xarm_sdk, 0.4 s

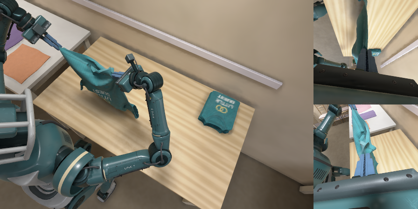R 430 -150 1240, 7 88 -48, 100 -8 0, 2. L 427 158 1248, 17 -53 -83, 97 -4 22, 3. Base. Camera 109 -500 1844, 42 20 -89, 48 -88 3
right.set_servo_cartesian([430.3, -149.7, 1239.9, -180.0, -61.6, 85.4])
right.set_gripper_position(15)
left.set_servo_cartesian([427.4, 158.3, 1248.2, 164.9, 30.9, 80.0])
left.set_gripper_position(22)
base.move(0.0, 0.0, 0.0)

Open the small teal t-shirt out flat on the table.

right.set_servo_cartesian([430.4, -149.9, 1281.9, -180.0, -61.5, 85.5])
right.set_gripper_position(3)
left.set_servo_cartesian([427.9, 157.9, 1290.6, 164.9, 30.9, 80.0])
left.set_gripper_position(44)
base.move(-0.2, 0.0, 0.0)
